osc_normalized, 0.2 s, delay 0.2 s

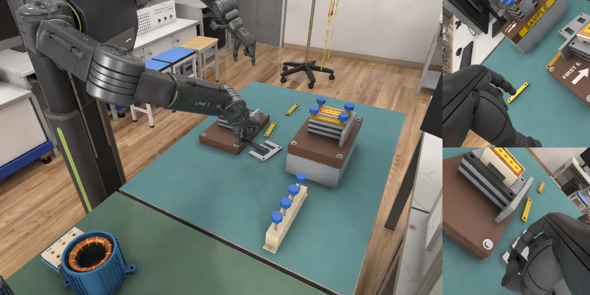R 530 -62 62, 1 -3 -100, 28 96 -3, 5, tips 15 26 90, 15 50 92, 5 38 53, -8 35 48, -18 35 43. L 454 290 182, 0 0 -100, -93 38 0, 46, tips 12 1 104, 13 -79 105, 5 -37 62, -9 -34 55, -18 -33 50. Base. Camera 707 -842 617, -25 77 -58, 96 28 -3

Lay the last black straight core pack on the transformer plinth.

[-0.108, 0.224, 0.076, -0.028, -0.010, 0.010, 1.00, 0.006, 0.005, -0.001, 0.000, 0.000, 0.000, 0.000, 0.000, 0.000, 0.000, 0.005, -0.006, 0.000, 0.000, 0.000, 0.000, 0.000, 0.000, 0.000, 0.000, 0.000, -0.15, 0.000, 0.000, 0.000, 0.000, 0.000, 0.000, 0.000, 0.000, 0.000, 0.000, 0.000, 0.000, 0.000, 0.000, 0.000, 0.000, 0.000, 0.000]
